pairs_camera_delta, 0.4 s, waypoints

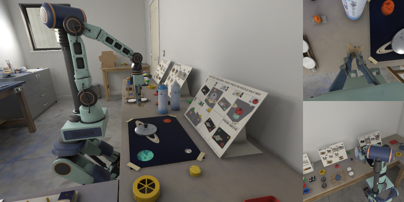R -86 3 1026, 3 94 34, 30 32 -90, 14. Base. Camera 1256, -3 -94 -34

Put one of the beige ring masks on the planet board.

position x=+5 y=+24 z=-64 rotation rx=+0.3 ry=+23.3 rz=+8.5 grip=-6 | base forward=+0 left=+0 turn_left=+0.0
